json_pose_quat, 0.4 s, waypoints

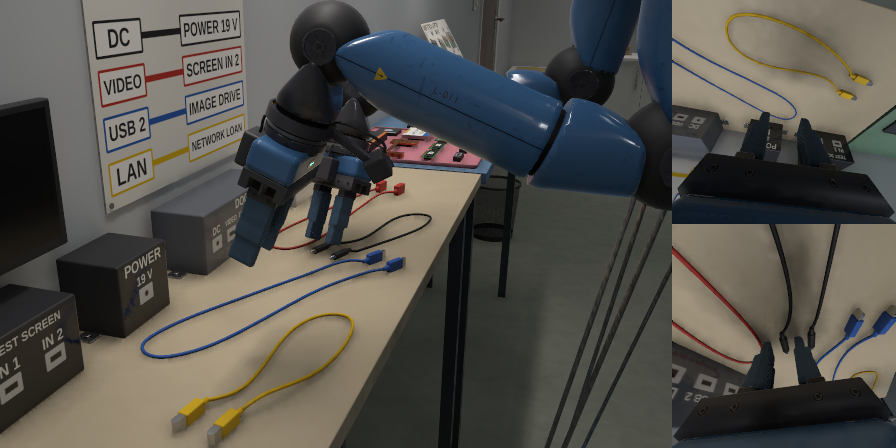R 502 -86 26, 14 36 -92, -93 36 0, 30. L 464 240 132, 38 1 -92, -2 100 0, 40. Base. Camera 163 863 389, 30 -90 -33, -95 -32 0
{"right": {"position": [0.502, -0.086, 0.026], "rotation": [0.163, -0.552, 0.810, 0.114], "gripper": 0.030}, "left": {"position": [0.464, 0.240, 0.132], "rotation": [0.194, -0.012, 0.981, 0.004], "gripper": 0.040}, "base": [0.000, 0.000, 0.000]}

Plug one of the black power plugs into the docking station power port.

{"right": {"position": [0.503, -0.084, 0.017], "rotation": [0.164, -0.552, 0.810, 0.112]}}
